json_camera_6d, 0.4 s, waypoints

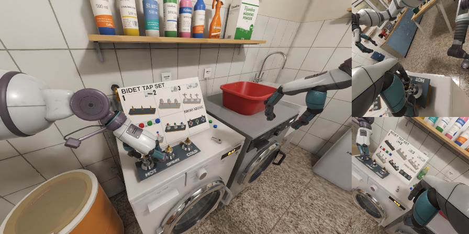R 364 7 397, -1 86 52, -61 -41 68, 47, tips 21 24 153, 30 91 155, 6 92 155. L -102 153 432, 5 71 70, -97 -13 19, 28, tips 24 -24 133, 25 -92 135, 9 -54 92. Base. Head -8 31. Camera 414, 0 -85 -52
{"right": {"position": [0.364, 0.007, 0.397], "rotation": [-0.791, 0.311, -0.526, -0.611, -0.410, 0.677], "gripper": 0.047, "thumb": [0.021, 0.024, 0.153], "index": [0.030, 0.091, 0.155], "middle": [0.006, 0.092, 0.155]}, "left": {"position": [-0.102, 0.153, 0.432], "rotation": [-0.226, 0.694, -0.683, -0.973, -0.127, 0.193], "gripper": 0.028, "thumb": [0.024, -0.024, 0.133], "index": [0.025, -0.092, 0.135], "middle": [0.009, -0.054, 0.092]}, "base": [0.000, 0.000, 0.000], "head": [-0.133, 0.547]}

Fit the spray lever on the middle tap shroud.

{"right": {"position": [0.365, 0.008, 0.397], "rotation": [-0.791, 0.311, -0.526, -0.611, -0.410, 0.677], "gripper": 0.046, "thumb": [0.021, 0.025, 0.153], "index": [0.030, 0.091, 0.155], "middle": [0.006, 0.092, 0.155]}, "left": {"position": [-0.102, 0.119, 0.411], "rotation": [-0.224, 0.694, -0.684, -0.973, -0.126, 0.192], "gripper": 0.029, "thumb": [0.024, -0.024, 0.133], "index": [0.024, -0.092, 0.136], "middle": [0.009, -0.055, 0.092]}, "base": [0.000, 0.000, 0.000], "head": [-0.149, 0.535]}
